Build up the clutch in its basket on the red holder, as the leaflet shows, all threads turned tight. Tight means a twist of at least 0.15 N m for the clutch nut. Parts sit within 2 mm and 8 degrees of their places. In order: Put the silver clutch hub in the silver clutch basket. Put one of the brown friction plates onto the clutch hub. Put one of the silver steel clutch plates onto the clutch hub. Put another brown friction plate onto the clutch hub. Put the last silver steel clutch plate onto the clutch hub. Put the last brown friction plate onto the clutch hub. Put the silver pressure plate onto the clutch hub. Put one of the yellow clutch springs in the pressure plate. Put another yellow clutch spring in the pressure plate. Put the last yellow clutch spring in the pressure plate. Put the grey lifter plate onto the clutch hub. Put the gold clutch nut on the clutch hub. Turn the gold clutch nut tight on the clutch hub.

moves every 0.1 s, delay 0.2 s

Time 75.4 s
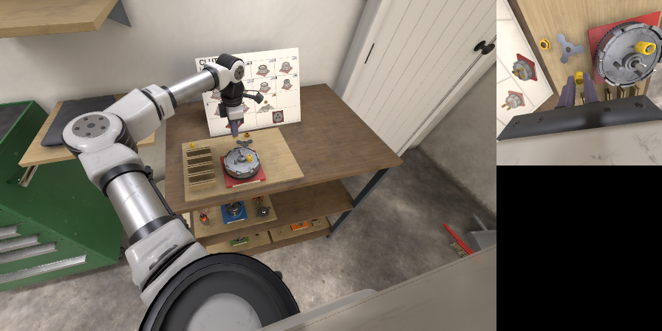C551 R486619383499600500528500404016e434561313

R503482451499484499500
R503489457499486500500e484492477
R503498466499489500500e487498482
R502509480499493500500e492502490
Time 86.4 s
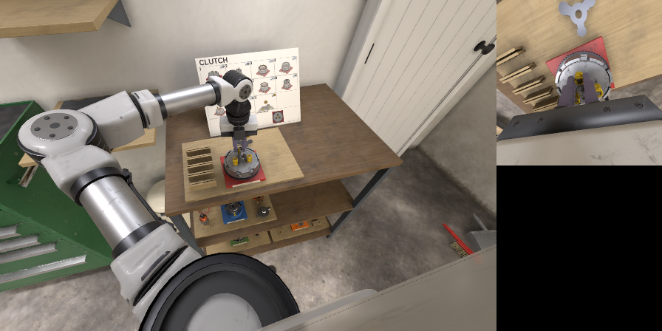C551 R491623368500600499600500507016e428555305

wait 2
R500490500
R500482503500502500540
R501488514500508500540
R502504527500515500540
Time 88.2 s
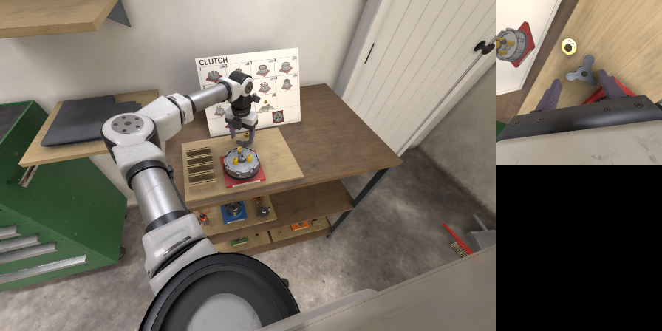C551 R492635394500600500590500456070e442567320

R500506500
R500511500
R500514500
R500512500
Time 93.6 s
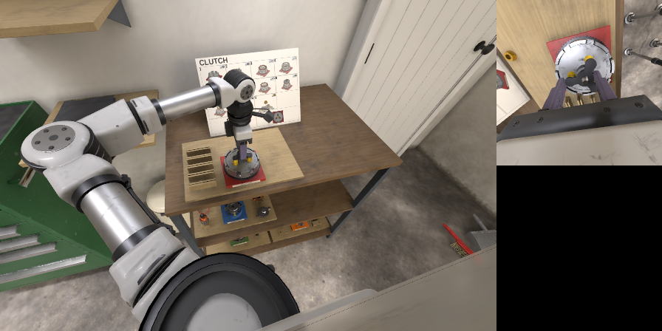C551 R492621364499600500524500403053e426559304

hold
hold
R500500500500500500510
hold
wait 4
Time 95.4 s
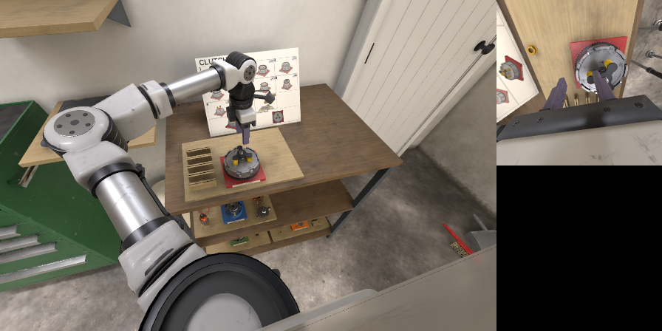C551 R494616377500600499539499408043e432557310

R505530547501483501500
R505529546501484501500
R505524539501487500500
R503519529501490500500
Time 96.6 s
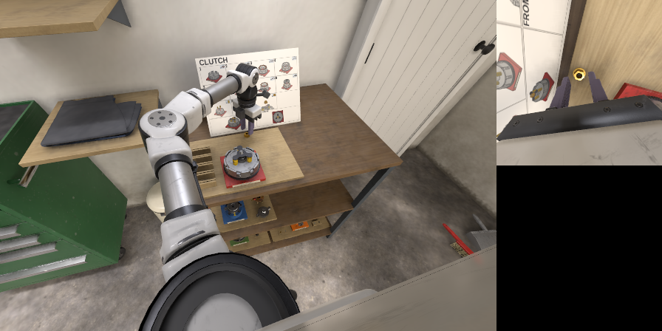C551 R497635407500600500569500428035e455570328

R500508500
hold
R500500500
R500500500500500500466
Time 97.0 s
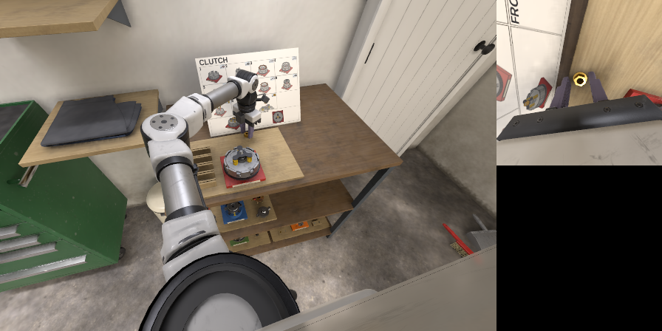C551 R497640407500600500570500428035e455572328

hold
hold
hold
hold
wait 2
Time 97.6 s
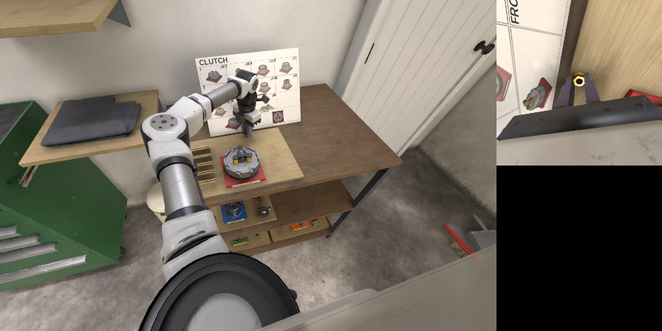C551 R497640407500600500570500428019e455572328

hold
R500487497500496500500
R500475494500491500500
R499473487500481500500
R498481480500471500500
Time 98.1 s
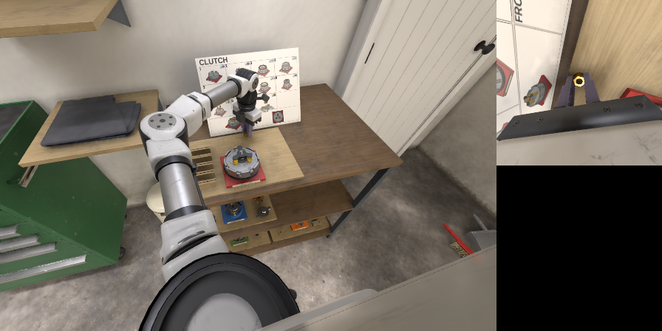C551 R497637406500600501572501431018e455571328

R497485476500466500500
R497486476499466499500
R498486476499466499500
R498486476499465500500
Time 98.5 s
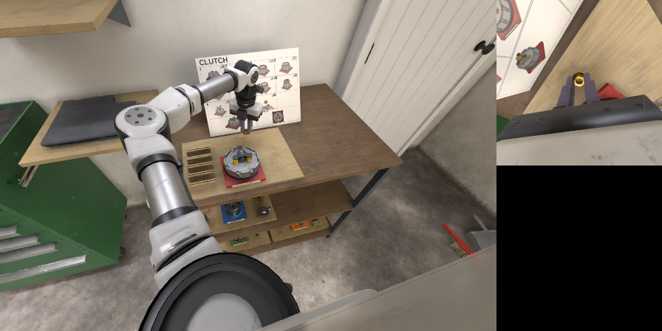C551 R496629398499600501594501465018e448565324

R498486476500465500500
R497486476500465500500
R497486476499466500500
R498486476499466500500
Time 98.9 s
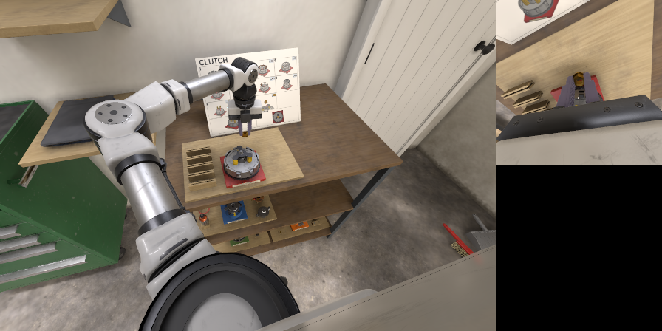C551 R495623388500600501599500514018e441559318

R498486476500465500500
R498486476500465499500
R498486476500466499500
R498486476499466499500e491485484
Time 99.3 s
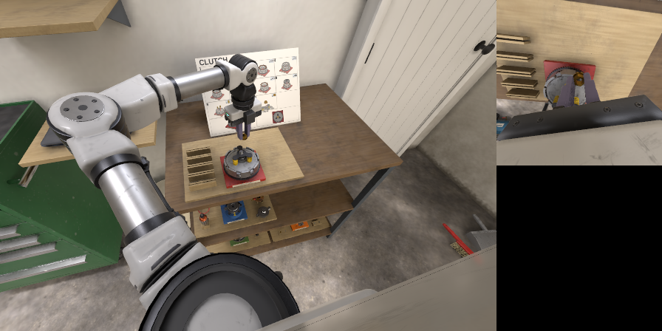C551 R494617378499600501580500560018e436552312

R498487476499465500500e489494486
R497488477499465500500e487501487
R497492478499468500500
R498499480499471500500e490501489
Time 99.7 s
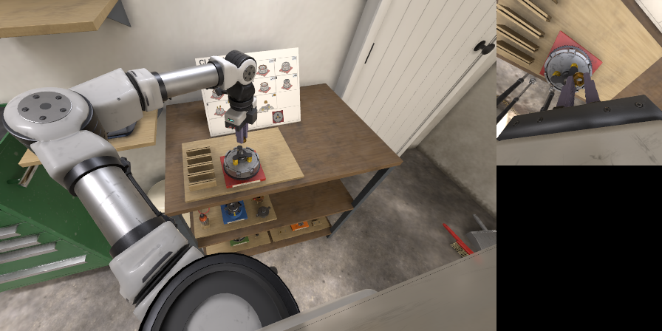C551 R493612368500600500542500591018e431546305

R499509486500480500500e491513495
R499516493500490500500e492517499
R500513498
R500505500500499500500
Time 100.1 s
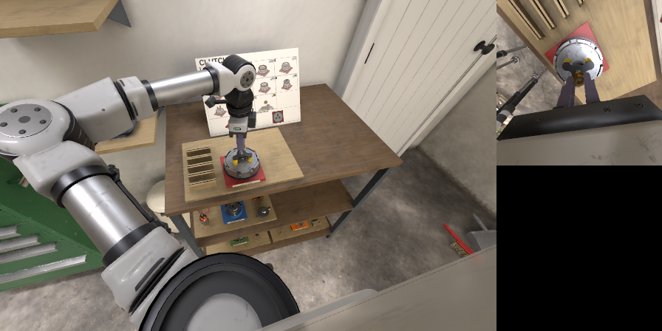C551 R492613361500600500508500600018e427548301

hold
R500499500
R500500500
R500502500
R500505500
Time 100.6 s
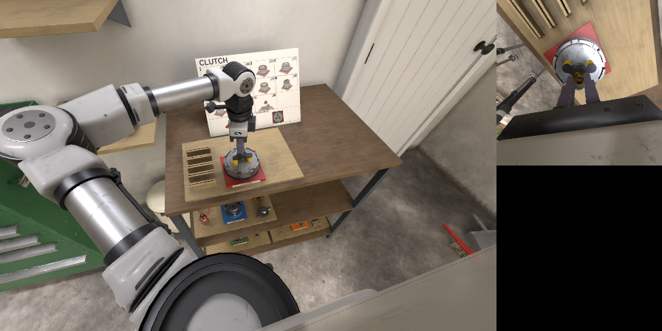C551 R492615361500600500506500600018e426550301

R500506500
R500506500500500501500
hold
hold
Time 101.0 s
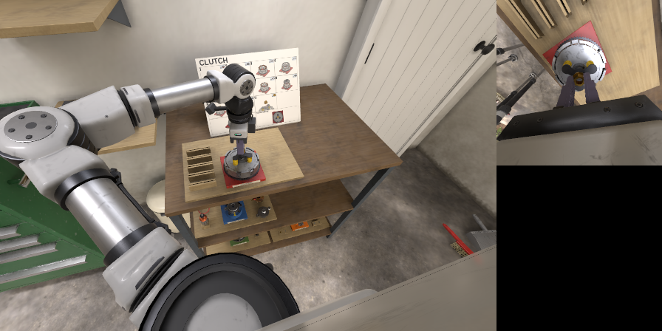C551 R492617361500600500506500600018e426551301

hold
R500500500500522500500
R500500500500544500500
R500500500500555500500
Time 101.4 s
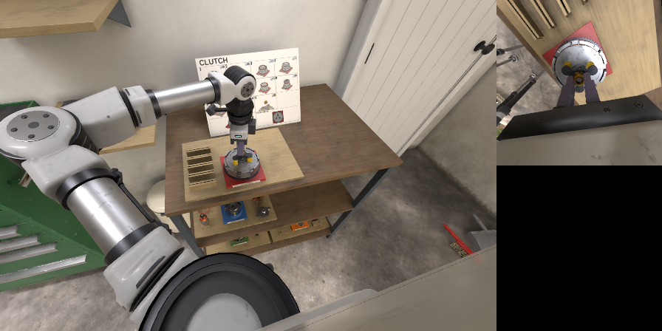C551 R492618361499600500506500600018e426551302

R500500500500555500500
R500500499499555500500
R500500499499555500500e498514502
R500500499499556500500
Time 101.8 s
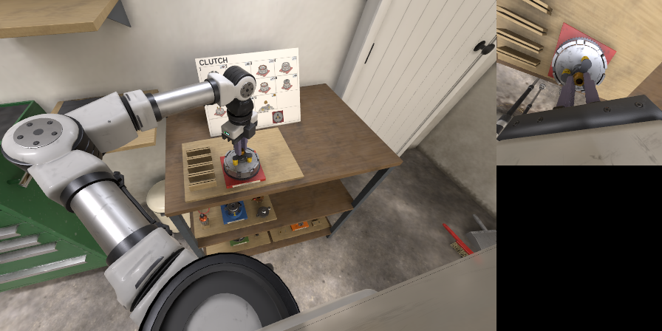C551 R492618361499600500561500579018e425555302

R500500499499556500500
R500500499499555501500
R500500499499555501500
R499500499499556500500
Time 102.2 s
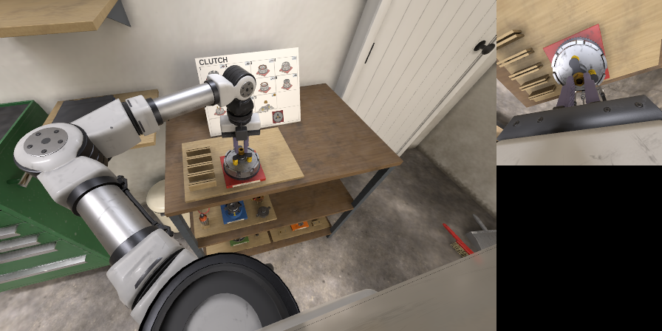C551 R492617361500600500600500501018e425560303

R499500499499556500500
R499500499499555501500
R499500499499555501500
R499500499499555501500
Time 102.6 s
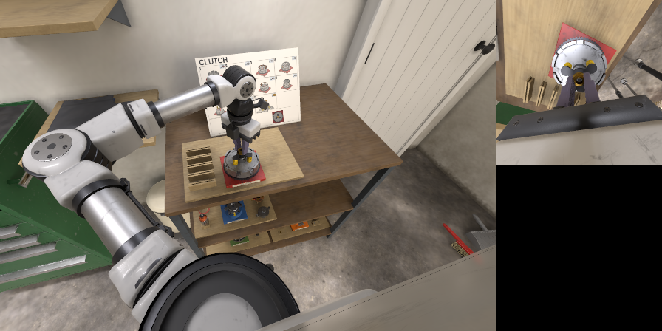C551 R492618361500600500571500430018e424563303

R499500499499555500500e499511501
R499500500499556500500
R499500500499556501500
R499500500500555501500
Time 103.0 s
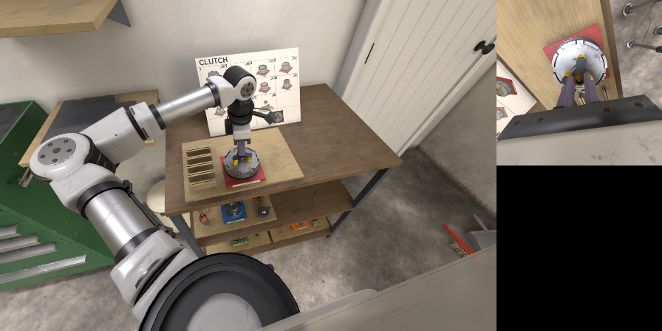C551 R493618361500600500500500400018e424566304

R499500500500555501500
R499500500499555500500
R499501500499555500500
R499501501500556501500
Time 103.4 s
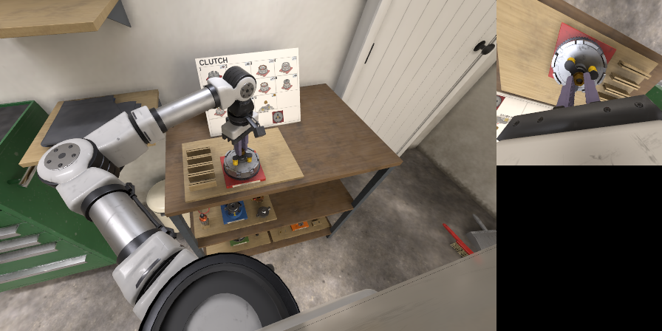C551 R492618361499600500428500430018e424569304

R499501501500556501500
R499501501500555501500e500508501
R499501501500551501500
R500501501500533500500
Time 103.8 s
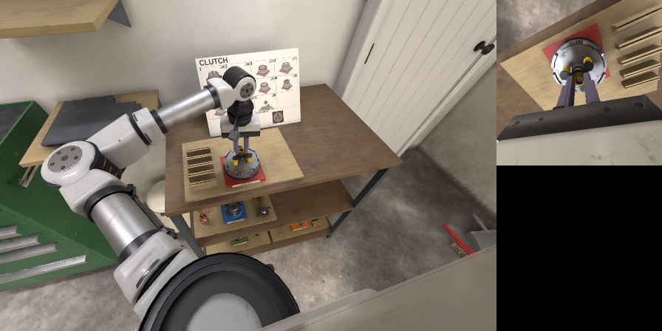C551 R492618361499600500400499502018e424571304

R500501501500514500500
hold
hold
R500500500500500500500
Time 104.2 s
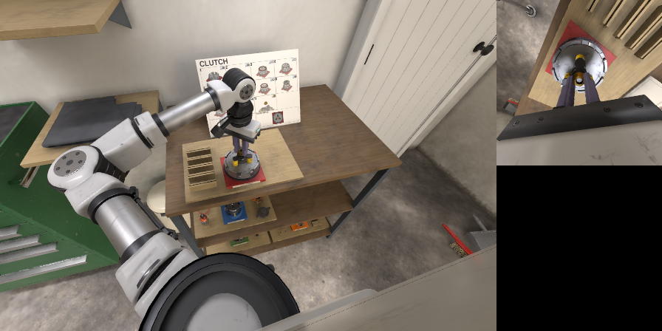C551 R492619361499600500413500550018e424574305

hold
hold
hold
R500500500500500500510
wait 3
R500500500500498500500
